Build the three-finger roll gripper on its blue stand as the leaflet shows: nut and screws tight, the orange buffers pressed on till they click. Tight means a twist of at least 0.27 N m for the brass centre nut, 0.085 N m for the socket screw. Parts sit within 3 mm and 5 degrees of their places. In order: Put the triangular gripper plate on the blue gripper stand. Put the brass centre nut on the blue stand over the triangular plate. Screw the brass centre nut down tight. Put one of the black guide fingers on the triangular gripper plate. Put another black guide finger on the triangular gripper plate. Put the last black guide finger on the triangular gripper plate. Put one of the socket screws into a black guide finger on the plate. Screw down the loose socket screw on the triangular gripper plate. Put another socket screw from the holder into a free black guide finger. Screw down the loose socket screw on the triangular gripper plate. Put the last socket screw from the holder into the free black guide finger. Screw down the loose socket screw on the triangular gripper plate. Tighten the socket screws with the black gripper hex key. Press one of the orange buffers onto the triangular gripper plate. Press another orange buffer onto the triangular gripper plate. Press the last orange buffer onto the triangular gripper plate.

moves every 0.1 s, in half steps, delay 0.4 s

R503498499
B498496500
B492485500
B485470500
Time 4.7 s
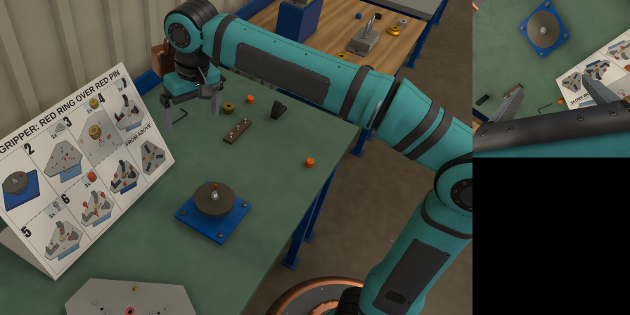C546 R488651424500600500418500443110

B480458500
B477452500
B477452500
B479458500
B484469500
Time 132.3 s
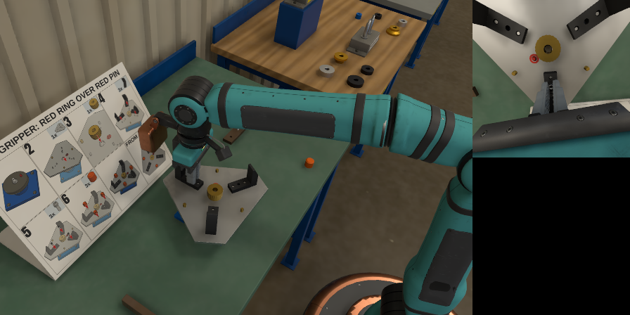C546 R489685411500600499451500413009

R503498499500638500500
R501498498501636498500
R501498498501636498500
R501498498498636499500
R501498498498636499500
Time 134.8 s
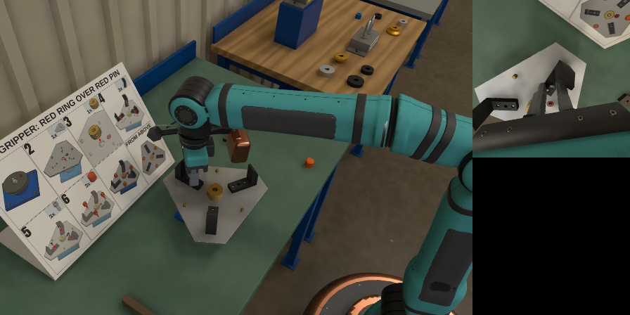C546 R489685410500600500468500595019

R503496499501362503500
R504496502499362502500
R504496502499364502500
R502498501500364500500
R503498499502364501500
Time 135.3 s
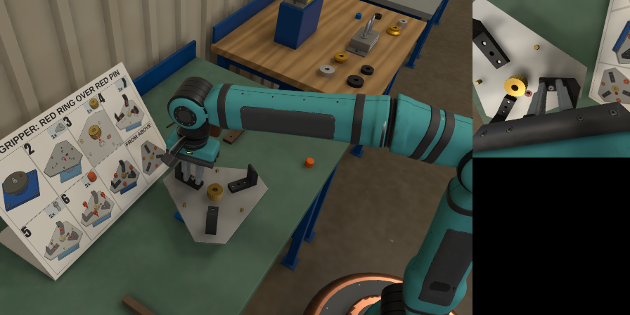C546 R489685410500600500402500520019

R503498499502364501500
R503496499499364502500
R503496499499364502500
R502496501499362502500
R503498499500362500500
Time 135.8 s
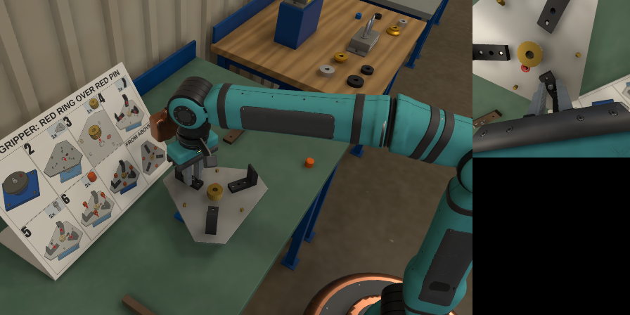C546 R489685411500600500426500433019

R503498499500364500500
R503498499500364500500
R504496502500364500500
R504496502500364500500
R502498501500364500500
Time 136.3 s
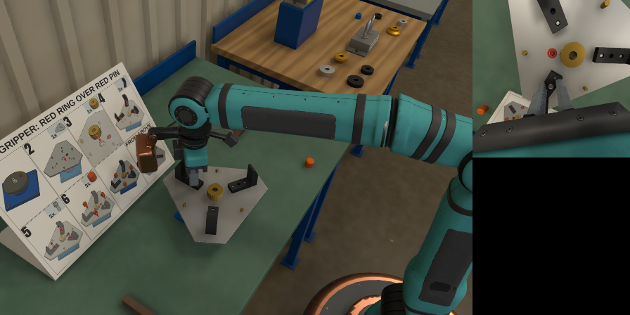C546 R489685410500600500521500402019

R503498499500362500500
R503498499500362500500
R503496499500362500500
R503496499500364500500
R503496499500364500500
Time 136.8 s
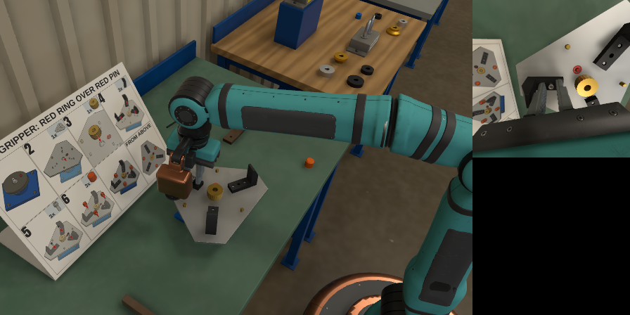C546 R489685411500600500595500469019

R503498499500384500500
R502498501500428500500
hold
hold
R503496499500500500481
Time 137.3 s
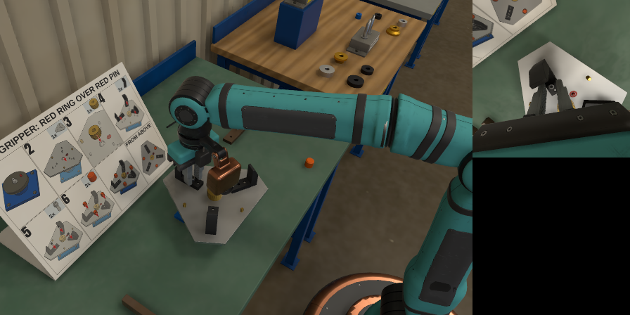C546 R489685410500600500567501574019

hold
hold
hold
R503498499500522500500
R503498499500564500500
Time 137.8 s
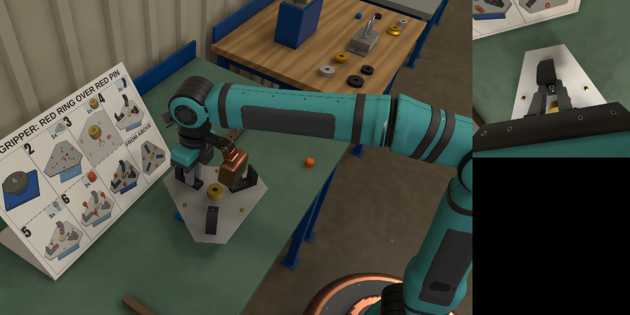C546 R489685411500600499550501587010

R503498499500606500500
R503498499500628500500
R503498499500634500500
R503498499500636500500
R503498499500636500500
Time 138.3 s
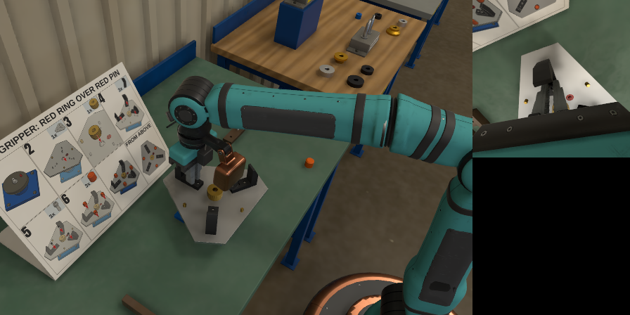C546 R489685411500600500568500574009

R501498498499638502500
R501498498499636502500
R501498498499636502500
R503498499499636502500
R503498499499638502500
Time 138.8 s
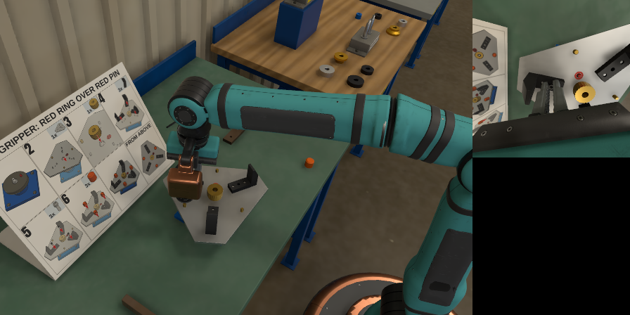C546 R489685411500600500600500491009

R503498499500638500500
R503498499500636500500
R503498499500636500500
R501498498500636500500
R501498498500636500500
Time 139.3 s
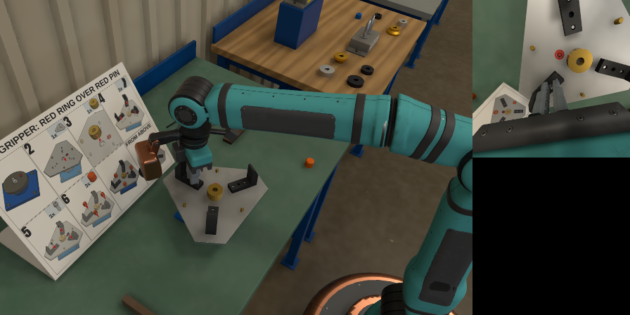C546 R489685411500600500542500409009

R501498498500636500500
R503498499500636500500
R503498499500638500500
R503498499500638500500
R503498499500636500500
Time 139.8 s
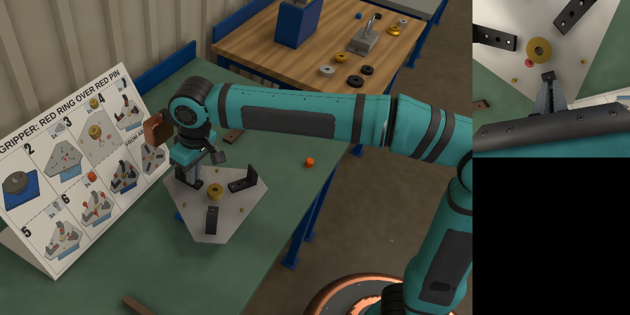C546 R489685411500600499434500424009

R503498499500636500500
R501498498500636500500
R501498498498636499500
R501498498498636499500
R503498499498638499500
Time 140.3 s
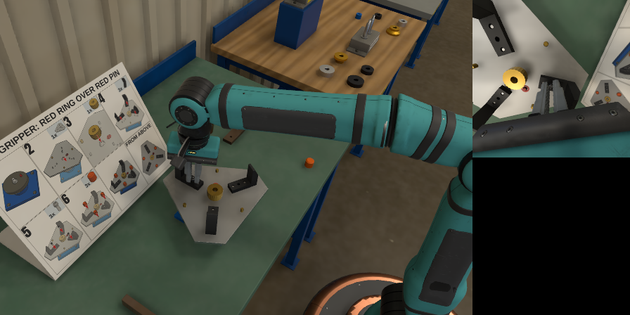C546 R489685411499600500402499519009

R503498499498638499500
R503498499498616499500
R503498499498572499500
hold
hold
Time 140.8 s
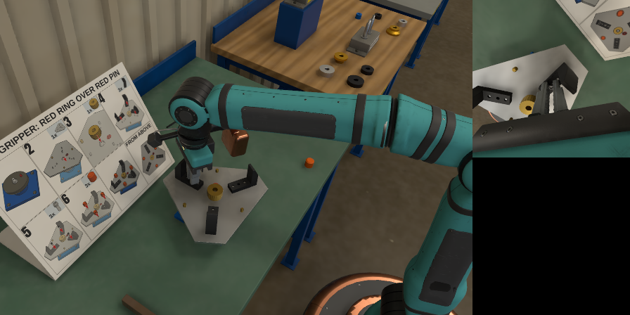C546 R489685411500600500467500594009

hold
hold
R501498498500500500515
R501498498500500500510
hold
R504496500
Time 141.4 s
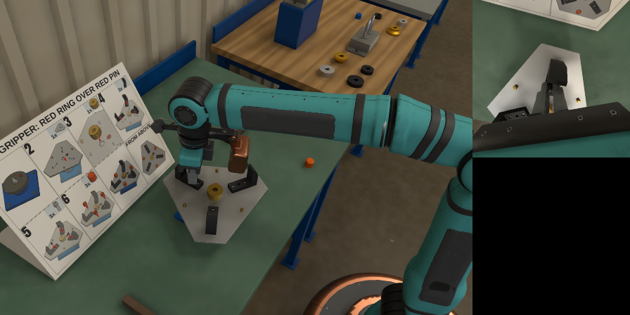C546 R489685411500600500509500600009

R504496500499478502500
R504496500499436502500
R503496499500394500500
R503498499502372501500
R503498499502364501500
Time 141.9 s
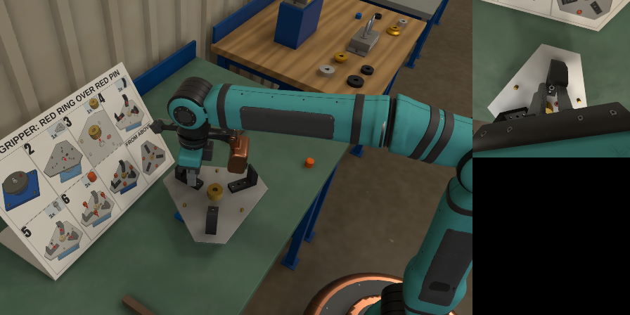C546 R489686410500600500509500600019

R503498499499364502500
R503496499500362500500
R502496501500364500500
R503496499502362501500
R503498499501364503500
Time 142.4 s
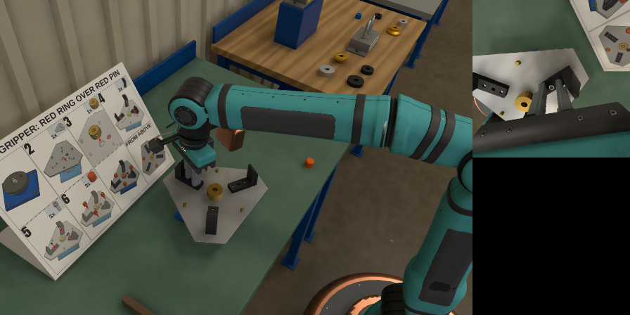C546 R489686410500600500440500580019

R503498499499364502500
R503498499499364502500
R502496501499364502500
R503496499501362503500
R504496500502362501500
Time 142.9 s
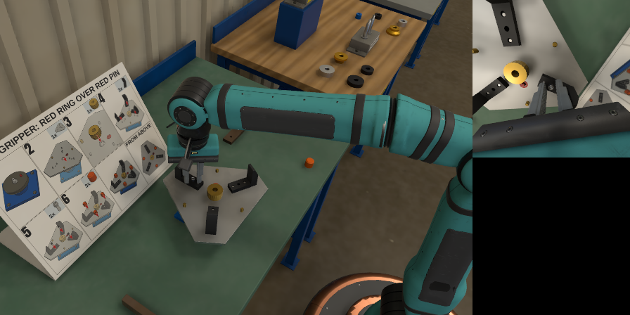C546 R489686410500600500402500478019

R504498500500364500500
R502498501500364500500
R502498501499364502500
R503496499499364502500
R503496499500364500500
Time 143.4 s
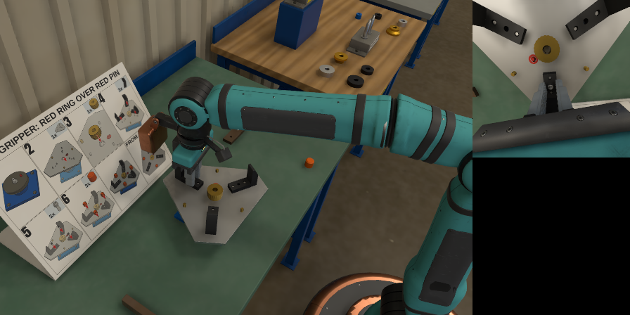C546 R489685410500600500470500405019

R503496499500362500500
R502498501500362500500
R502498501500364500500
R502498501500364500500
R503498499500364500500
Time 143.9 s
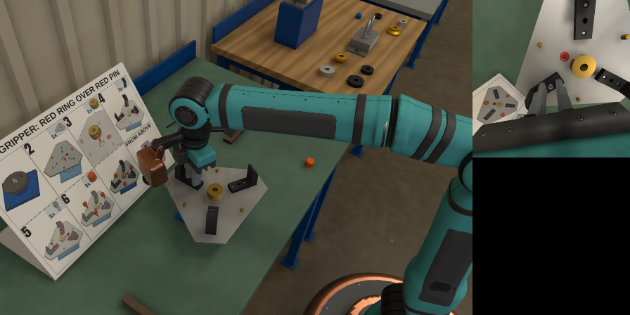C546 R489685410500600500559500419019

R503496499500364500500
R503496499500364500500
R503496499500362500500
R503498499500384500500
R503498499500428500500
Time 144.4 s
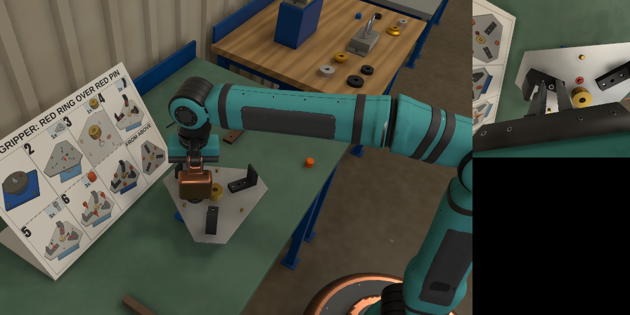C546 R489686410500600500598500521019

hold
hold
R502496501502500501481
hold
R503496499500500500500
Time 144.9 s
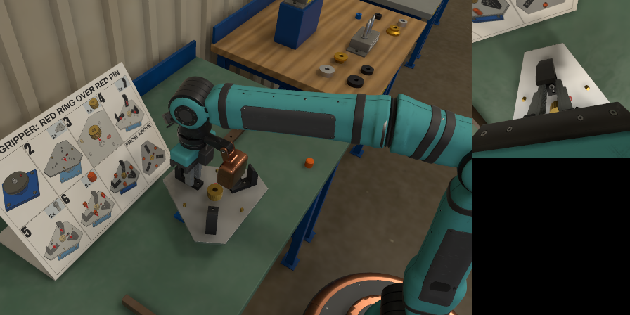C546 R489685410500600499553501585019

hold
R503496499500520500500
R503496499500564500500
R501496498500606500500
R501496498500630500500
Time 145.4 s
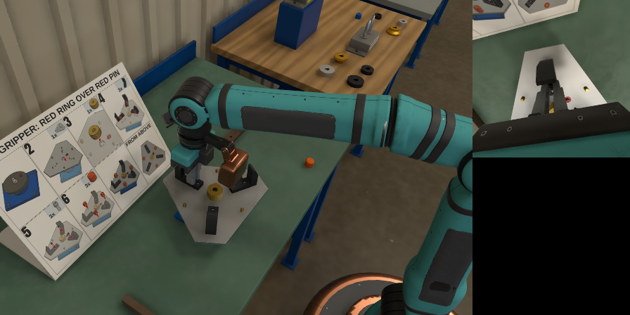C546 R489686411500600500550500587009

R501496498499636502500
R503496499499636502500
R503496499499636502500
R503498499499636502500
R503498499499636502500
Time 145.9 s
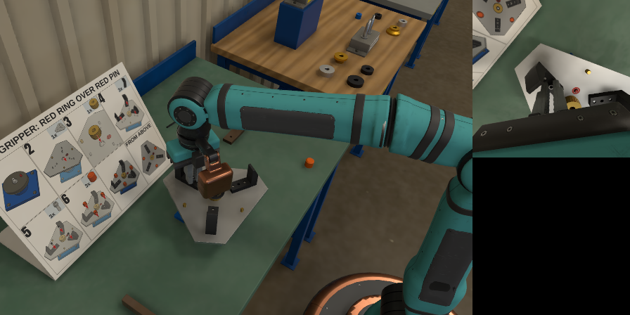C546 R489686411501600500591499541009

R503496499499636502500
R503496499500636500500
R503496499500636500500
R503496499500638500500
R503496499500638500500
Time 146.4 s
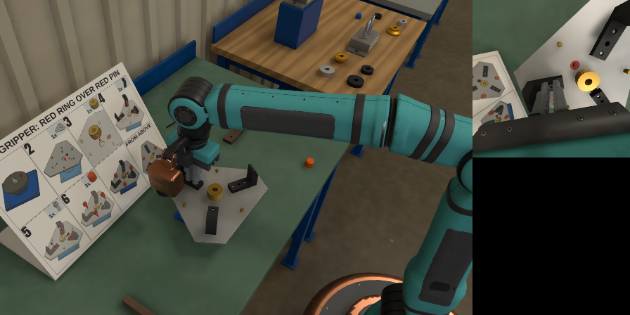C546 R489686411500600500582500442009

R503496499500636500500
R503496499500636500500
R503496497500636500500
R503496497500636500500
R503496497500636500500
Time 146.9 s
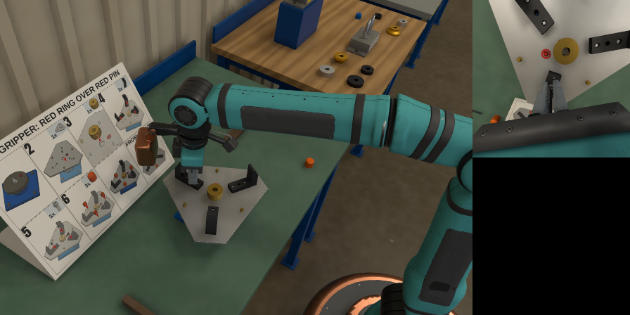C546 R489686411500600499501499400009

R503496497500636500500
R503496499500638500500
R503496499498638499500
R503496499498636499500
R502496496498636499500
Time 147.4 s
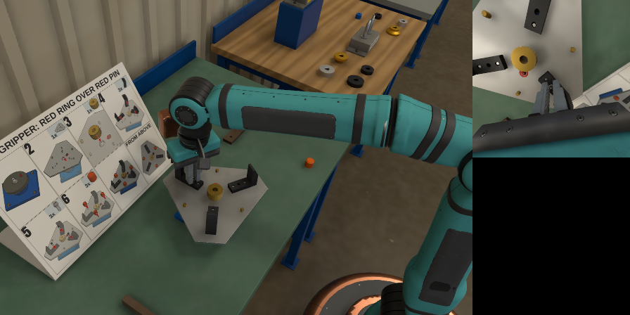C546 R489686411499600500409499458009

R502496496499636497500
R502496496498636499500
R501496498498636499500
R503496499498636499500
R503496499498616499500
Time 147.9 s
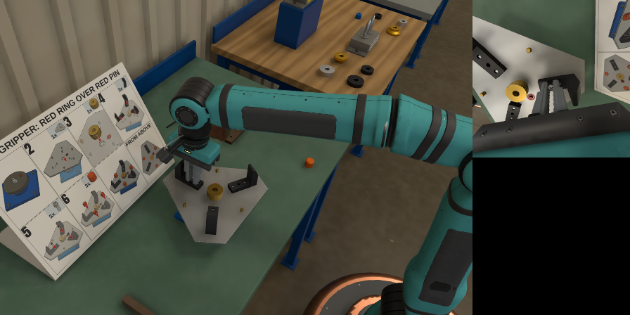C546 R489686411499600500418499557009

R503496499498572499500
hold
R501496498499508502500
hold
hold
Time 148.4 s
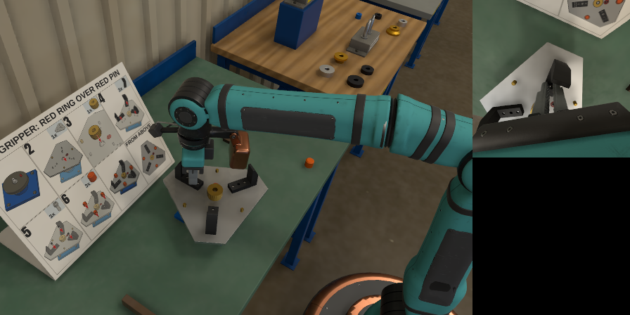C546 R489686411500600500501500600009

hold
R501496498500500500514
R501496498500500500510
hold
R504498500
R504498500500480500500
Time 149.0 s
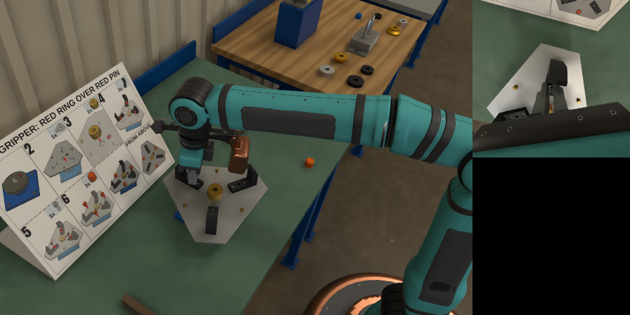C546 R489686411500600500509500600009

R504498500500442500500
R503498499500406500500
R503498499500386500500
R503496499499380502500
R503496499499378502500
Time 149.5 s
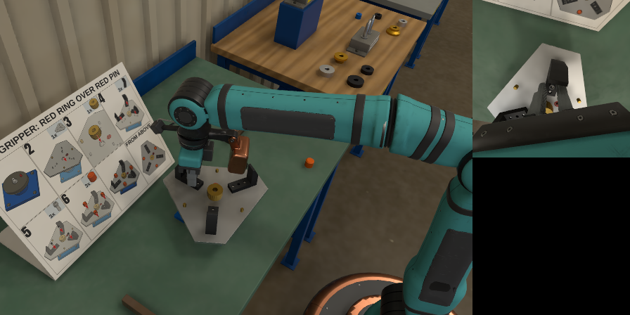C546 R489686410500600500506500600019

R503496499500378500500
R503498499502378501500
R502498501502378501500
R502498501501380503500
R503496499499380502500
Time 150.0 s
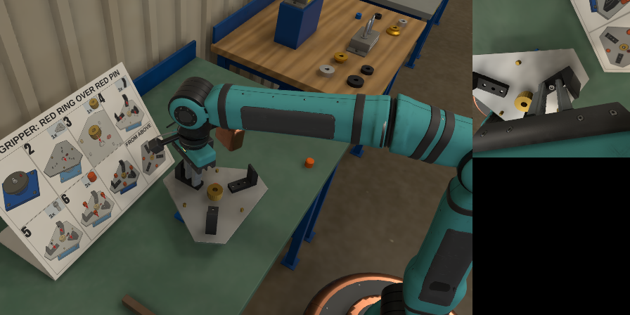C546 R489686410500600499432500574019

R503498499500380500500
R503496499500378500500
R503498499500378500500
R504496500499378502500
R504498500499378502500
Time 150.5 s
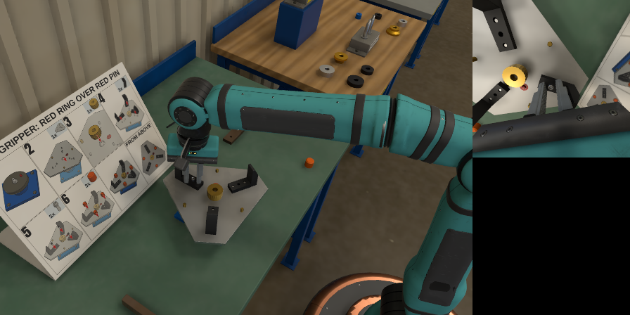C546 R489686411500600500400500499019

R504496502499398502500
R502498501499436502500
hold
hold
R503496499500500500493
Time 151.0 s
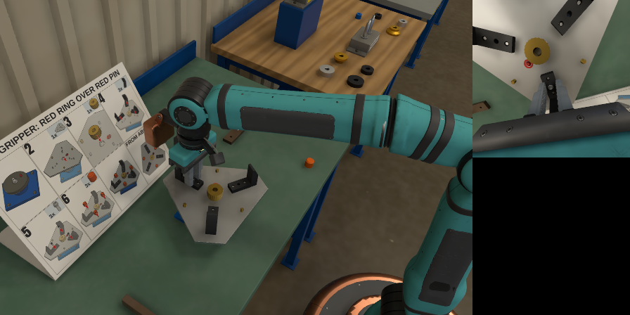C546 R489686410500600500449500414019

hold
R503498499500500500494
R503498499500500500496
R503498499500500500497
hold
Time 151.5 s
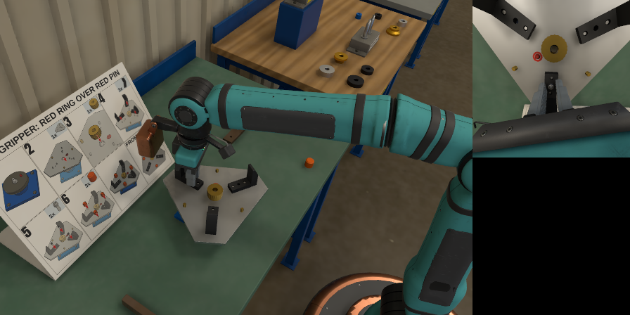C546 R489686411500600499475499403016

R503498499500520500497
R503498499500558500500
R503498499500594500500
R503498499500614500500
R503498499500620500500
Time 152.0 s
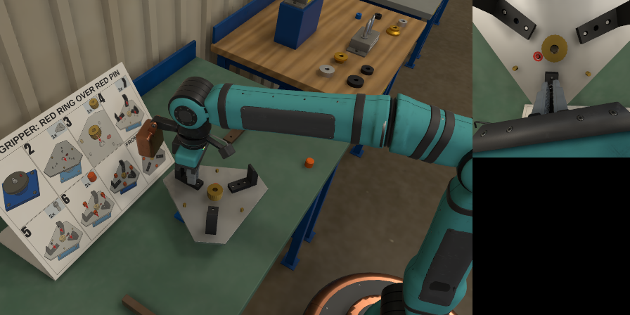C546 R489686411500600500475500403009

R503498499500622500500
R503498499500622500500
R503498497500622500500
R503498497500622500500
R503498497500622500500
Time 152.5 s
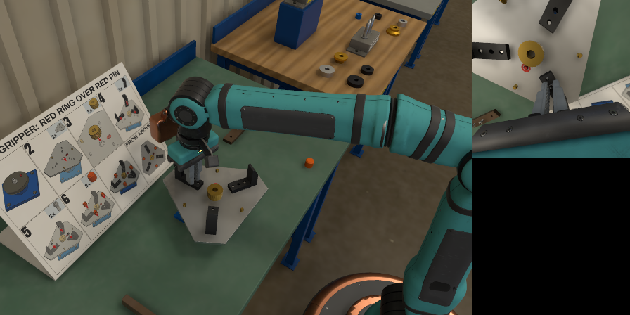C546 R489686411500600500421500438009

R503498499498620499500
R503498499498620499500
R503498499498620499500
R501498498498622499500
R501498498498622499500
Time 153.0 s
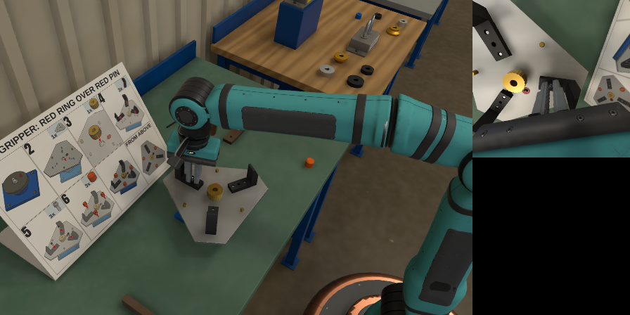C546 R489686411499600500404499526009

R503498499498622499500
R503498499498602499500
R503498497498564499504
hold
R503498497500508500500
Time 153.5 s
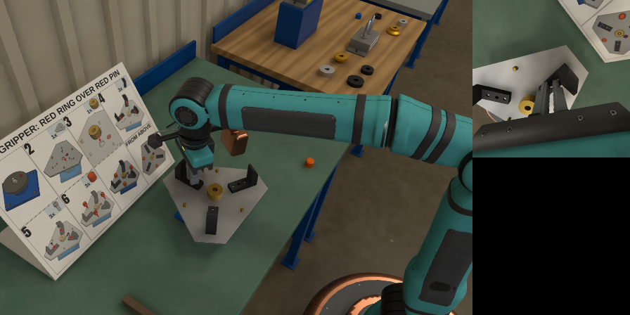C546 R489686411499600500454500589009

hold
hold
hold
hold
R503498499500500500500
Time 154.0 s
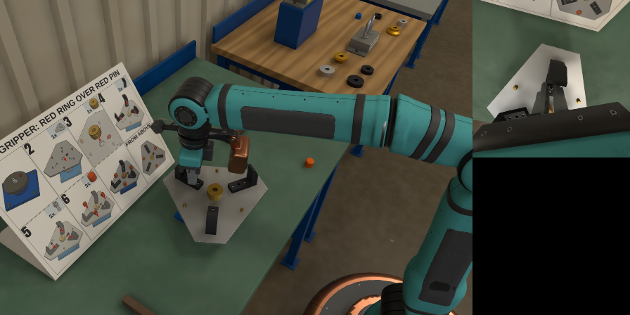C546 R489686411500600500509500600009

hold
hold
hold
R503498499500500500500
hold
hold
hold
R503498499500500500514
R503498499500500500510
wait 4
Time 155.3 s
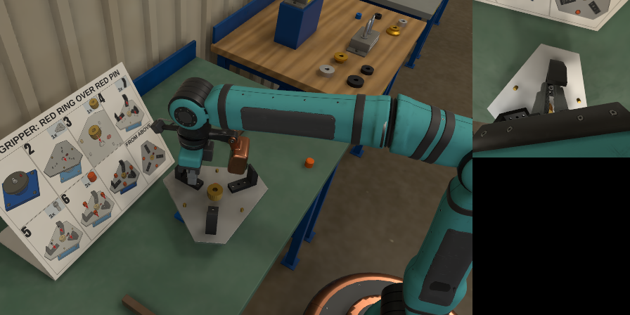C546 R489686411500600500510500600019

R503470499500498500500
R506440502498494499500
R513410521499476502500
R522400546499454502507
R534416575499426502500
R543438594500406500500
R546466603500392500500
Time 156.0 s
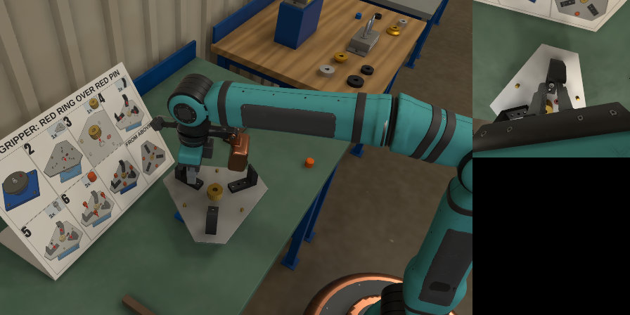C546 R489682411500600500509500600019

R547480606502388501500
R547496606502386501500
R549504607502386501500
R549516607502386501500
R549524607502386501500
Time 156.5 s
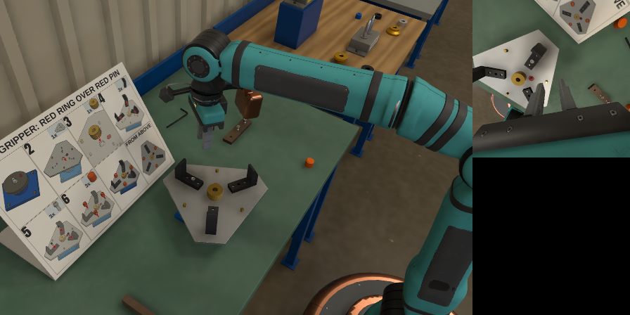C546 R496666426500600499455501589026

R549534607502386501500
R549544607502386501500
R549560607502386501500
R549578607502386501500
R544590596502400501500
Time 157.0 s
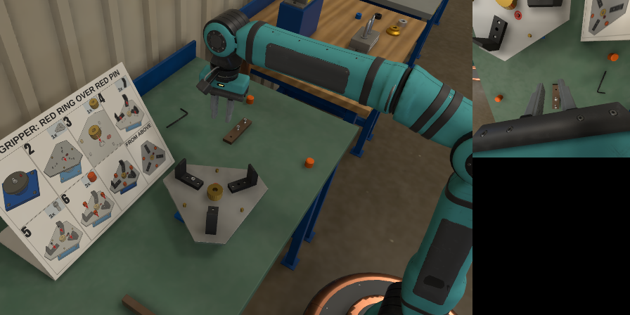C546 R505667449500600498403500524026

R535592573502426501500
R522584546502454501500
R513572521502478501500
R506550507
R504528500
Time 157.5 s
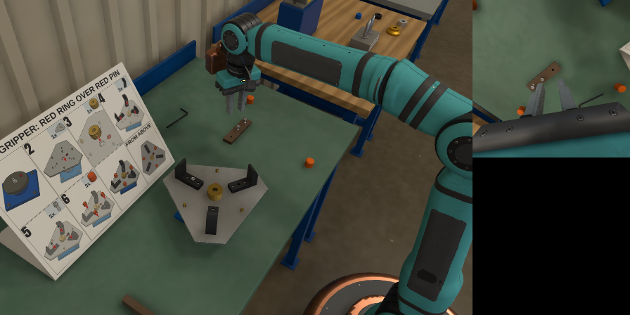C546 R514679470500600499414500448026

hold
hold
hold
R503506499
R503516497502502501500
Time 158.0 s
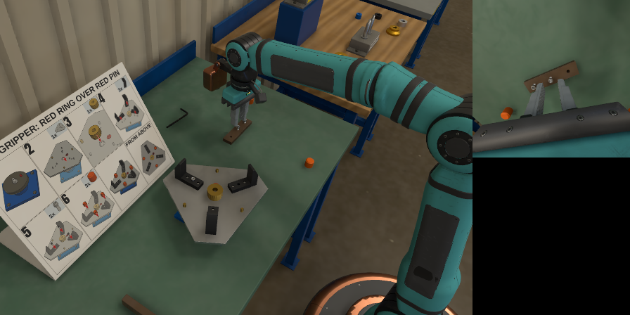C546 R518696478500600499432500427026

R505522498
R503520499
R503512499
hold
hold
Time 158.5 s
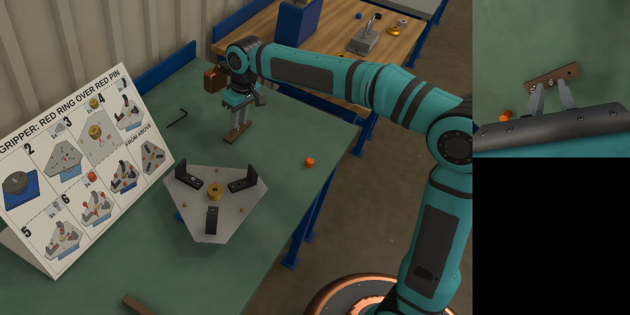C546 R518699478500600500431500427026

hold
R502498501499500502474
hold
hold
R501498498
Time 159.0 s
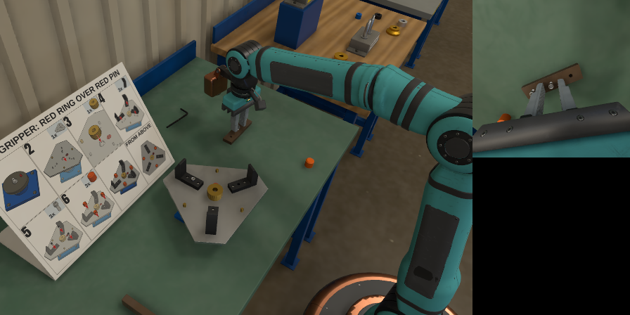C546 R518701478500600500431500427026

R501492498
R501482498
R503468499
R503456499
R503456499
hold
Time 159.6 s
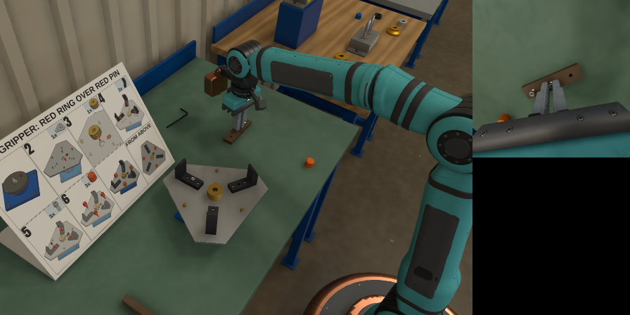C546 R518701478499600500431499427009

hold
hold
hold
R498484473500476500500
R493470445500448500500
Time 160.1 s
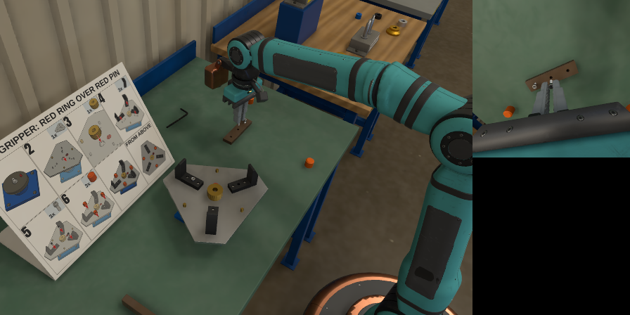C546 R518694478499600500431499427009

R487452412500414500500
R481444395500392500500
R480438386500378500500
R481438384498372499500
R482438382498370499500
